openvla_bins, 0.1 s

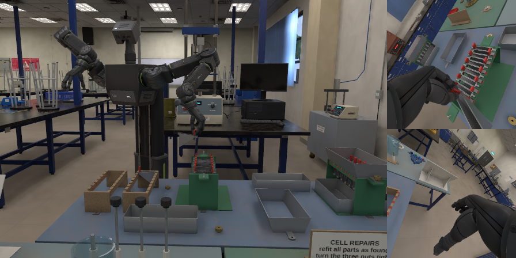R -585 -199 1520, -1 98 17, -54 14 -83, 81, tips 13 -10 103, 18 89 104, 3 90 105, -11 90 102, -24 88 86. L 8 15 1467, -18 94 29, -88 -29 38, 1, tips 13 -32 105, 20 -46 105, 5 -46 106, -9 -35 47, -18 -35 43. Base. Camera 562, 1 -99 -17

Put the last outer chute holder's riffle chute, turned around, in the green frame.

128 128 128 128 128 128 255 128 128 128 128 128 128 128 128 128 128 128 128 128 128 128 142 130 137 126 111 123 0 128 128 128 128 128 128 128 128 128 128 128 128 128 128 128 128 128 128
